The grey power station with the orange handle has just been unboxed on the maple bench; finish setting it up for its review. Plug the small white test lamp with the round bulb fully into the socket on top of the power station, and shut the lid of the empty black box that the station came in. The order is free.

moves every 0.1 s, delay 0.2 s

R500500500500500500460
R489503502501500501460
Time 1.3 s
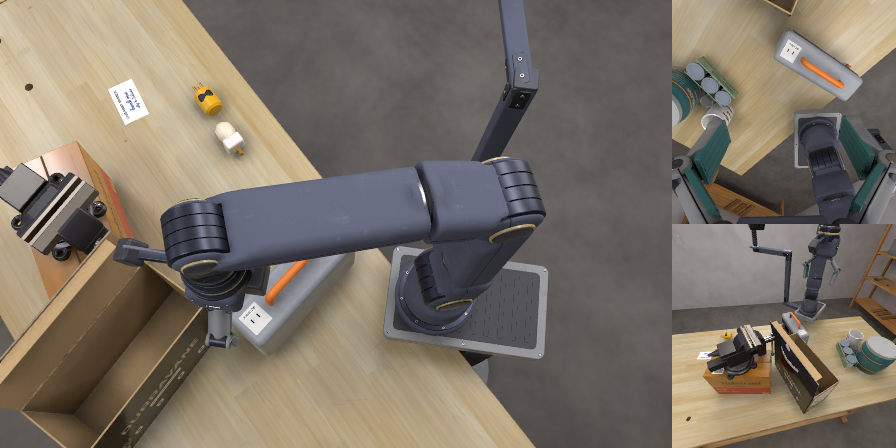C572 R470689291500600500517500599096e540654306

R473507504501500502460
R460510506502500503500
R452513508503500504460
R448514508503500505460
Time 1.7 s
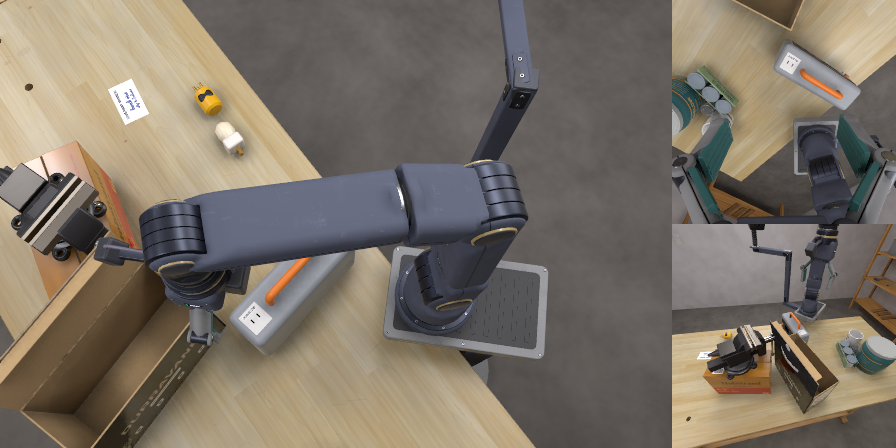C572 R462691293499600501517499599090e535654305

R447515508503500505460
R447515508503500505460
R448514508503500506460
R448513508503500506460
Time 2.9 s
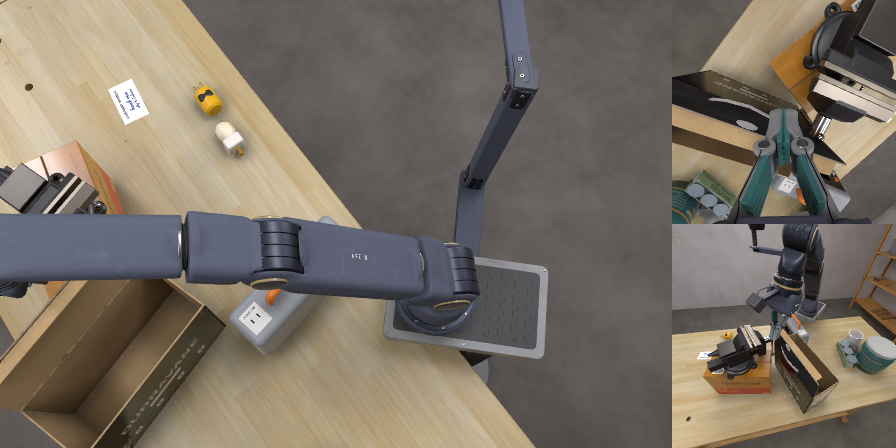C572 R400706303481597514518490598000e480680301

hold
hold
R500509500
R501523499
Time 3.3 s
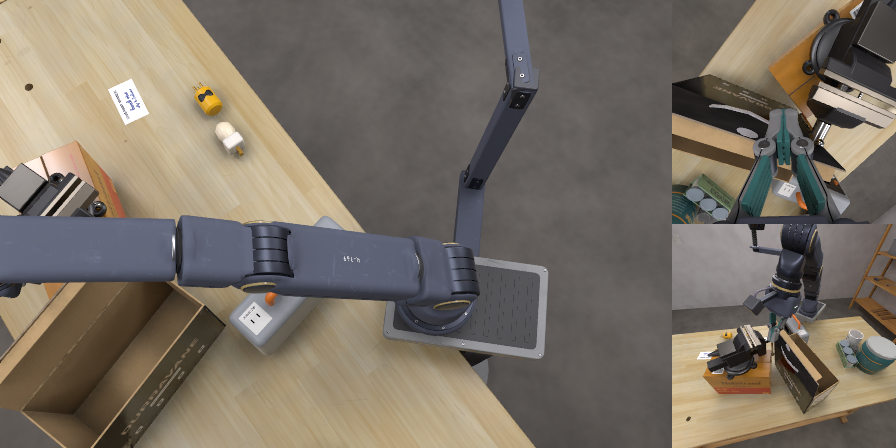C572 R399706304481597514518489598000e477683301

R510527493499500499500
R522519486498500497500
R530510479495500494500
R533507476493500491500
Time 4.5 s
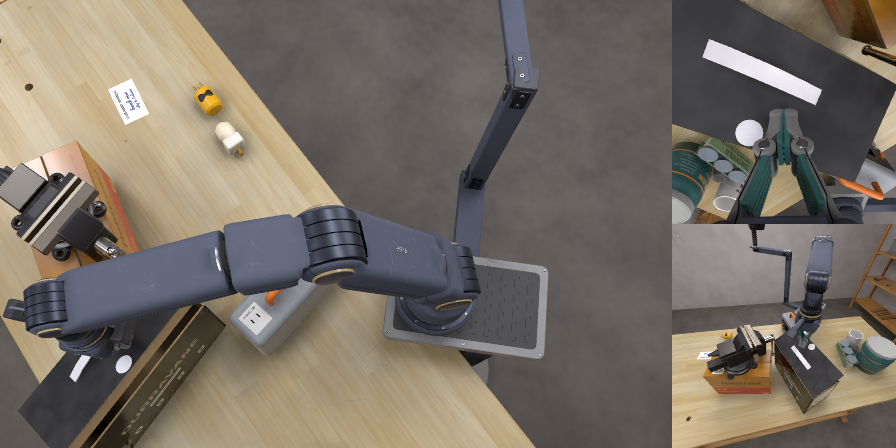C572 R424731285500600500517500599000e496666299

R502514499
R501512499
R500509500
R500504500
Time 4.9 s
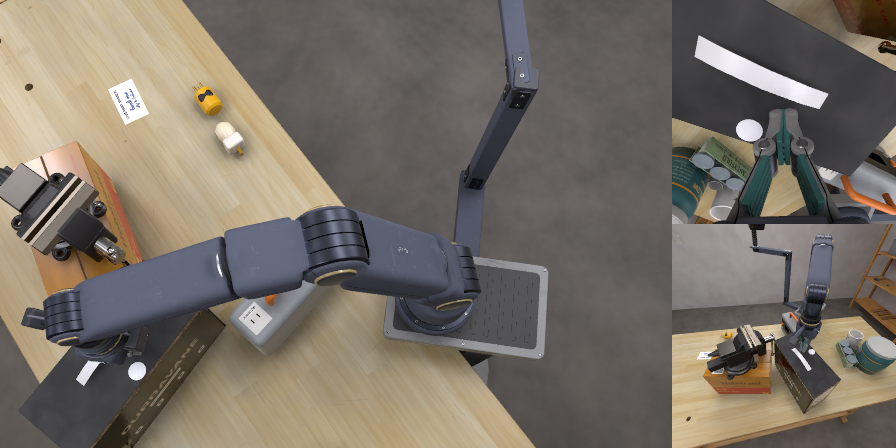C572 R425739284500600500517500599000e497666299

hold
hold
R503493514500503497500
R506484528499506495500
R508480540498508494500
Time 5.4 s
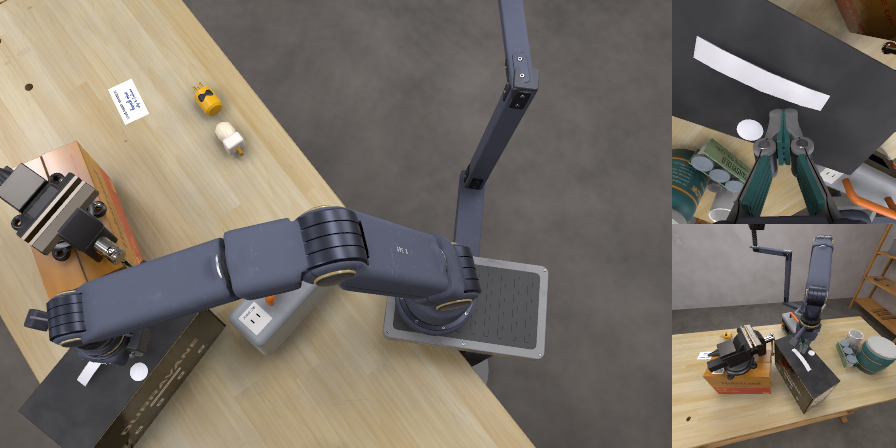C572 R425739284500600500517500599000e497666299

R510483546498509493510
R511487549499510493500
R511490549498510493519
R510495550498510493500
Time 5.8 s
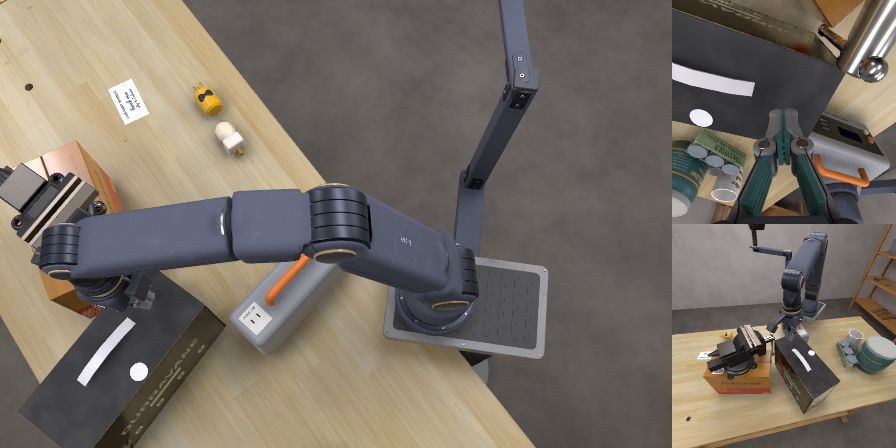C572 R430732302509599496529501596000e498665304

R510499551498510493527
R511503550497509493500
R511507550497509493528
R510510549497509493500
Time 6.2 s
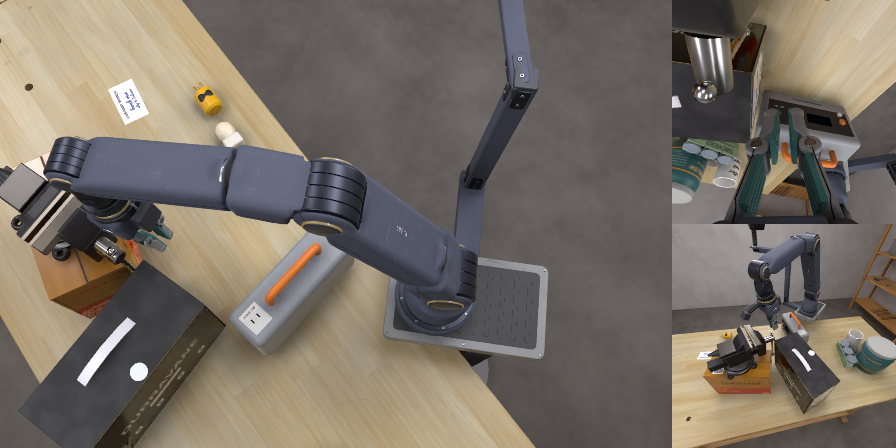C572 R435730325518598490544501590013e497666312

R510513549497510493519
R510517548497510494500
R510521546497509494511
R509525543496509494500
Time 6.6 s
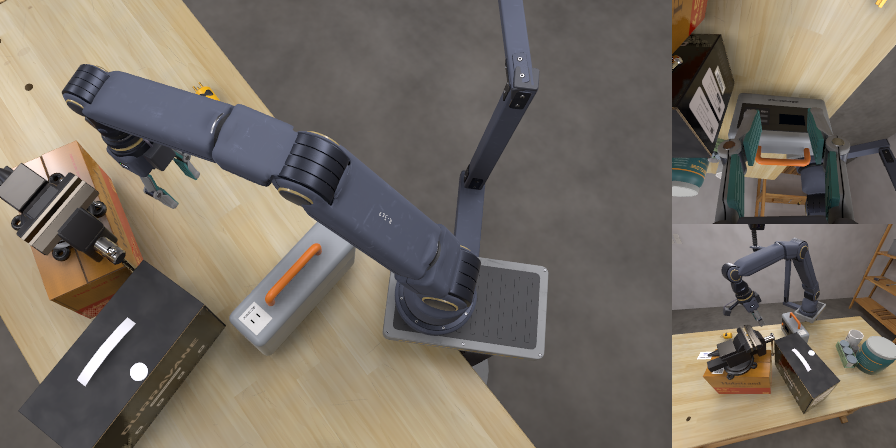C572 R440735346526595481557500582045e492671322

R509528542496510494515
R508530540496510495500
R508533538495509495505
R508537535495509495500
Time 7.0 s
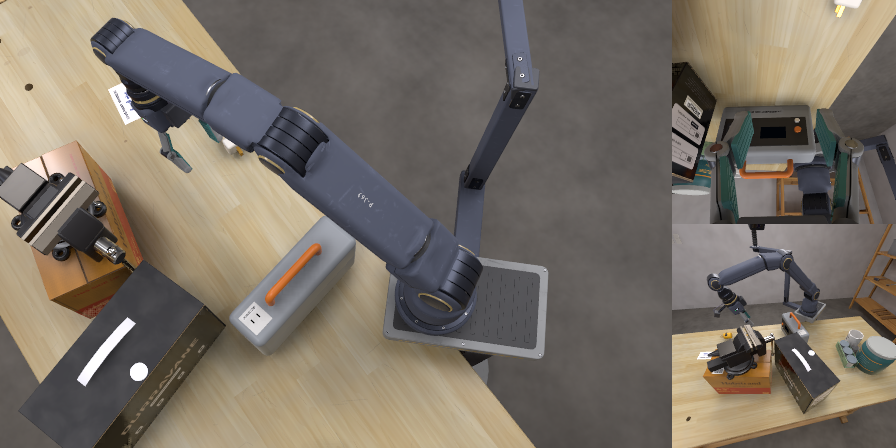C572 R444746365531590471568500573062e486681335

R507539532495509495500
R505539528496509496500
R504538524496508497500
R504531518498505498500
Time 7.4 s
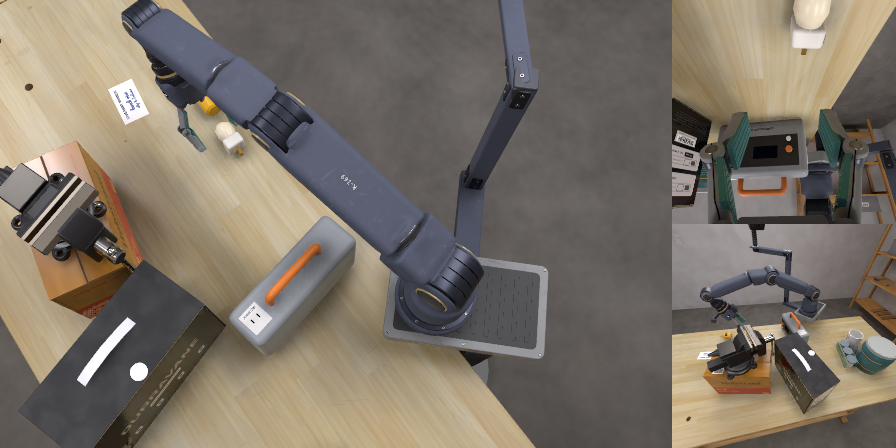C572 R448762380533585459578500563064e481698350

R503523512
R501512507
R500504503500500500500
hold
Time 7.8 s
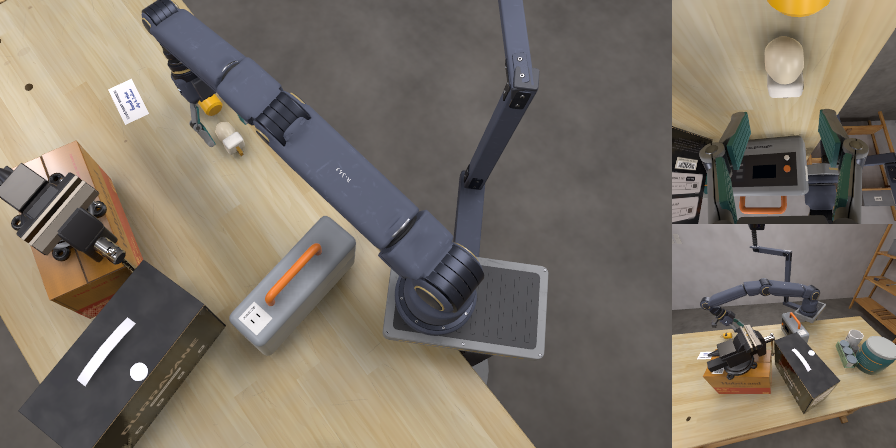C572 R449775387533583454581500558064e481714359

hold
hold
hold
R500513500499500499493
R500525500498500499486
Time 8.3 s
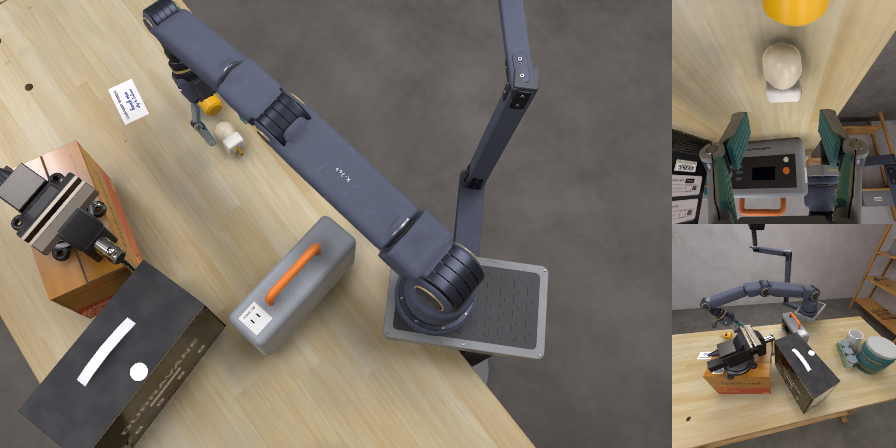C572 R449775387533583454581500558064e481716360

R501527500498500499500
R500522500499500499500
R500513500
hold
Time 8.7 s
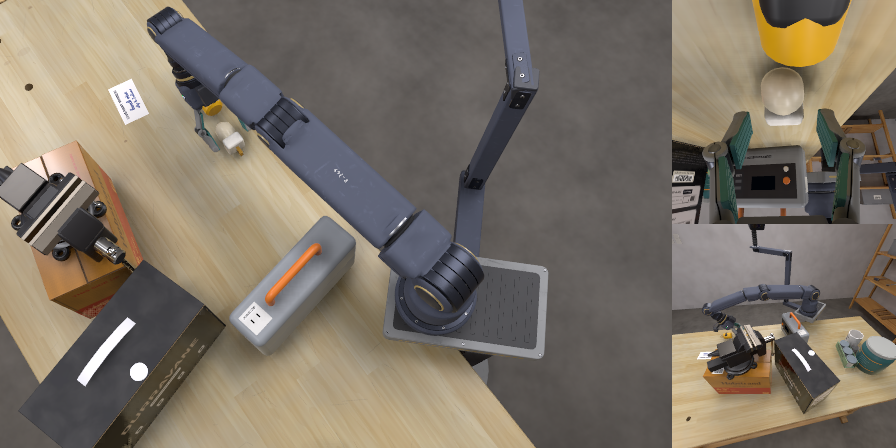C572 R449783387534581453581500558057e480723361

hold
R499500500500500500460
R500500500500500500460
R500500500500500500460
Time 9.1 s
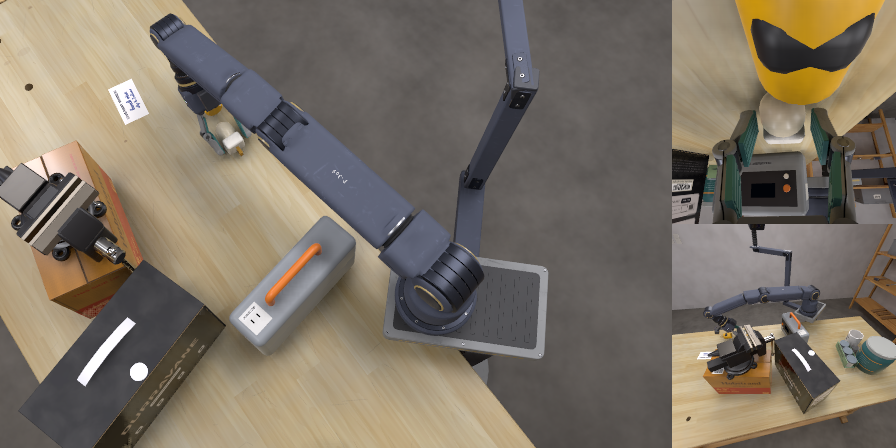C572 R449786387534581452581500558050e480725361

hold
R500500500500500500460
R500500500500500500461
hold
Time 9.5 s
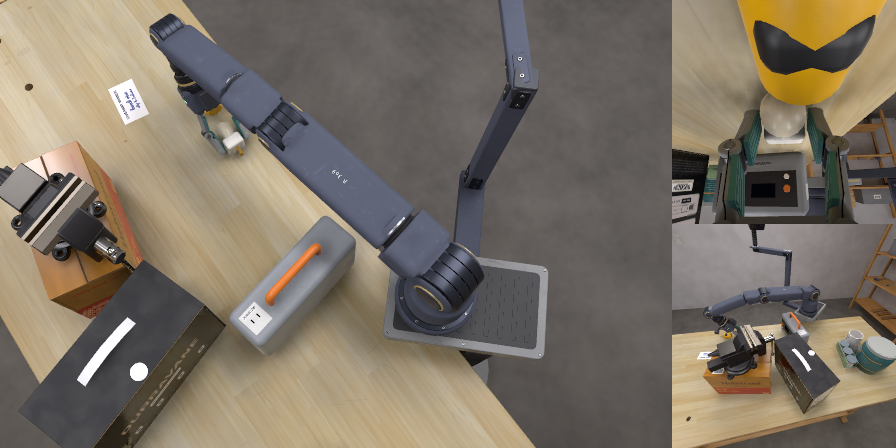C572 R449786387534581452581500558039e480726361

hold
hold
hold
R501491492502502502500
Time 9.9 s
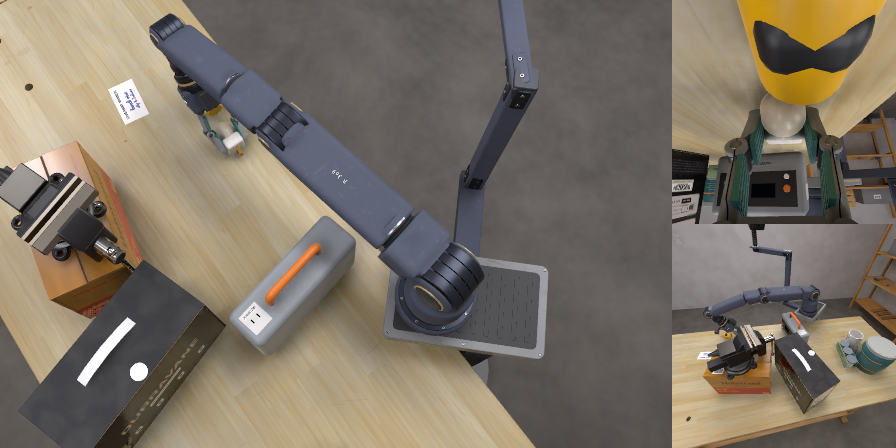C572 R449786388534581452581500558035e480726361

R502482484505505503500
R502477480507507504500
R503476476510510506500
R504476472513513507500
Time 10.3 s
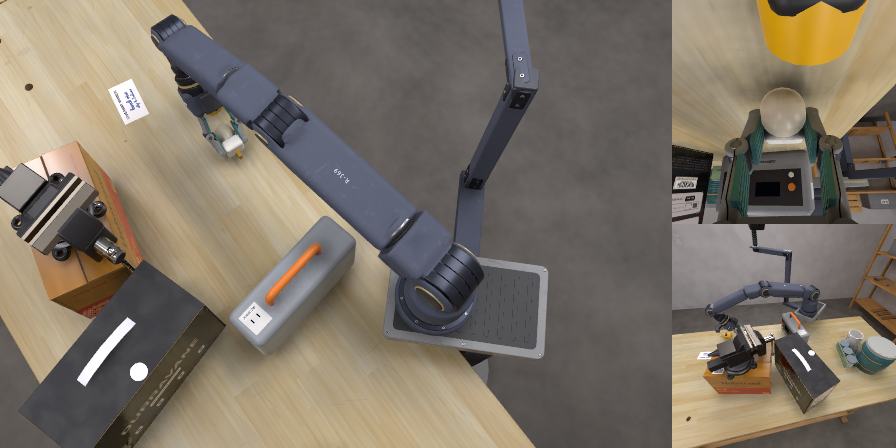C572 R449783384530583454584500555035e480713358

R505474467515515507500
R505471462518517507500
R506470458520519507500
R508470457521520505500
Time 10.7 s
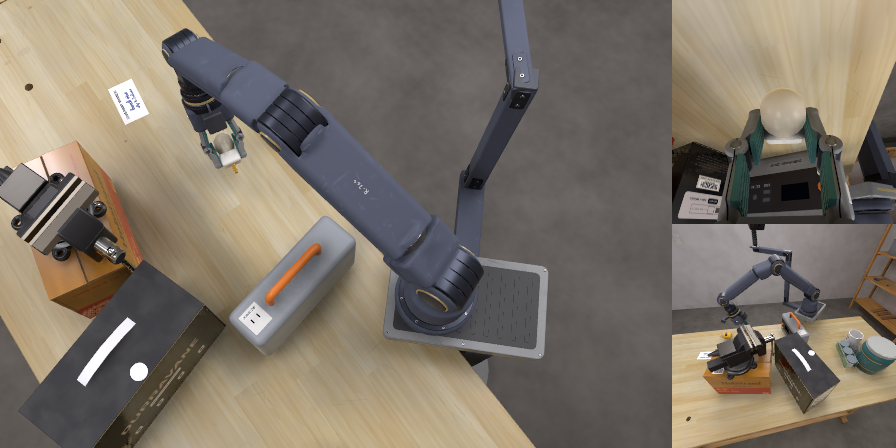C572 R451772372514593467592500538035e487684342

R508471457521520503500
R508472456522519501500
R508473455522519500500
R508474455521520499500
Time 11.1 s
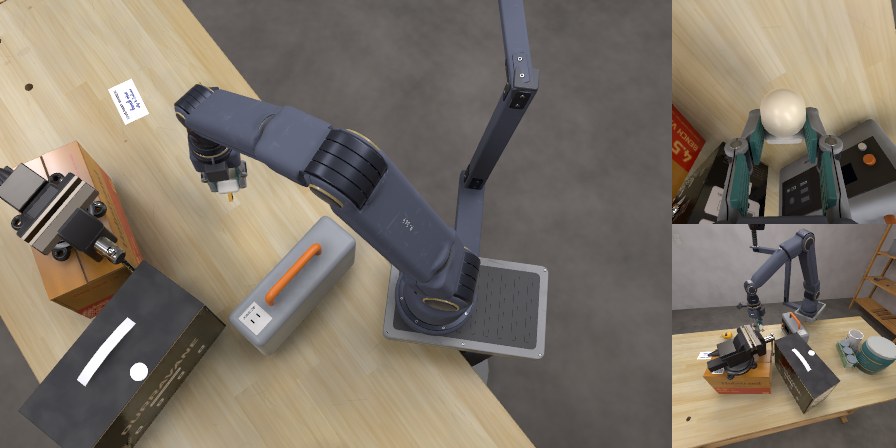C572 R453759353500600497600500509035e504663317

R508475455521520497500
R509475454522520495500
R510476453522521493500
R510479452521521491500
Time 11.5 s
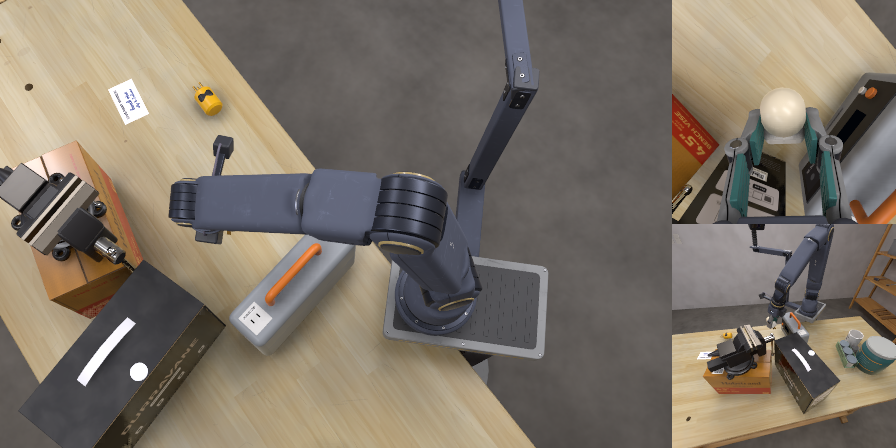C572 R457747333506596529598500480035e517657303

R511483451520520490500
R512489449520520488500
R511498453518519488500
R510510463514516489500
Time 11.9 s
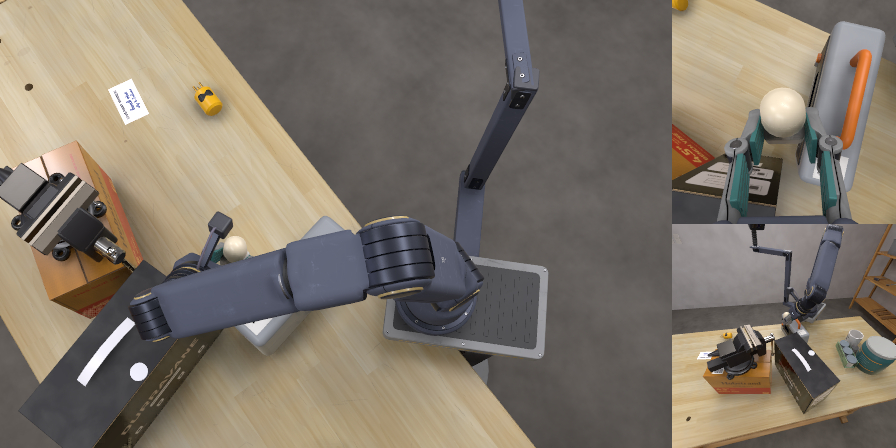C572 R461738312528580552588501452035e512660292

R508518475509512491500
R505521487
R502517495
R501508499
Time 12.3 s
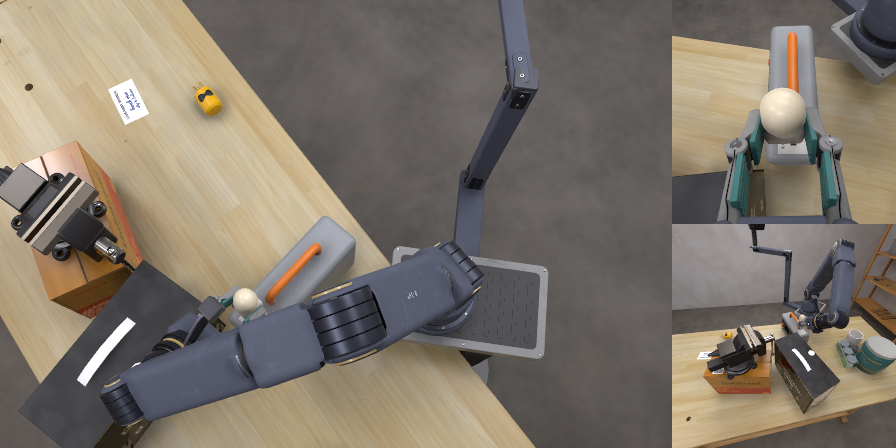C572 R465740296552562559575501433035e499670278

R500502500
hold
hold
R500504500
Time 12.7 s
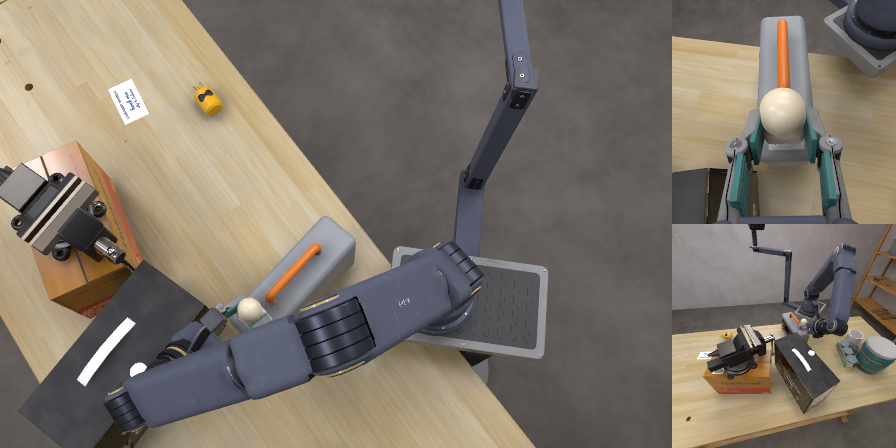C572 R465745295553561558574500432035e497672276

R501508500
R501507499
R500505499
hold
R499501499
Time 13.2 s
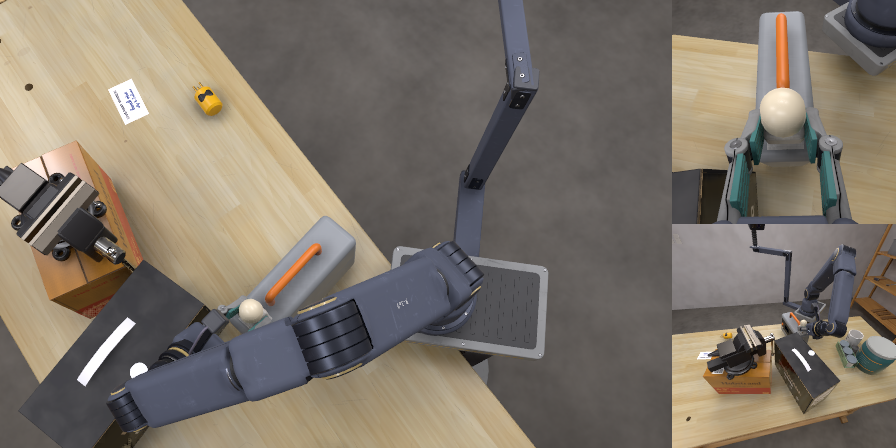C572 R465747295553561558574500432035e497673276

R499501499
R499501499500500500500
R499501499
R500502499
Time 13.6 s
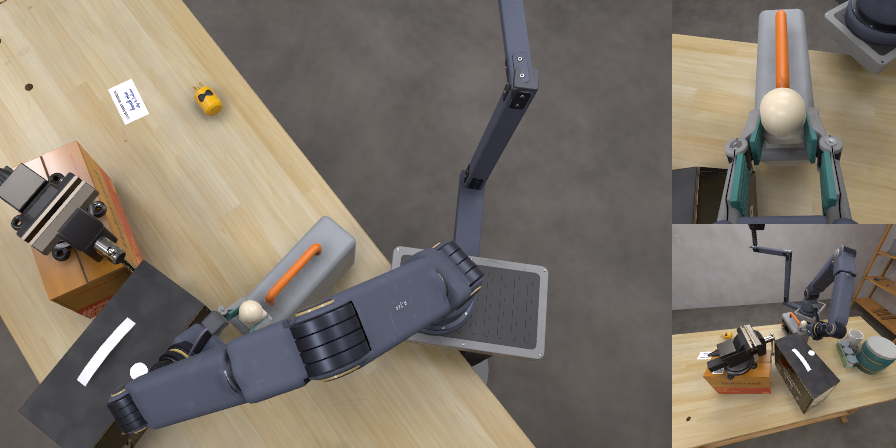C572 R465748295554561558574500432035e496673275

R500501500
hold
hold
R499503499
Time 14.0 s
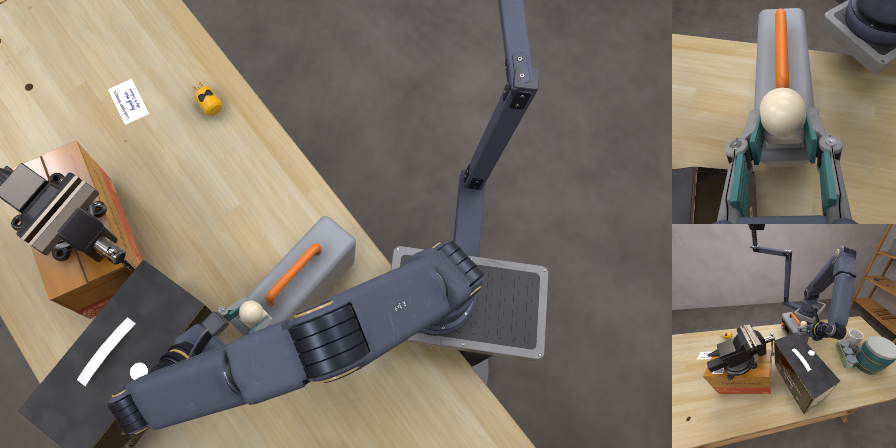C572 R465749295554561559574500432035e496673275

R499505499
R500507500
R500509500
R500508499
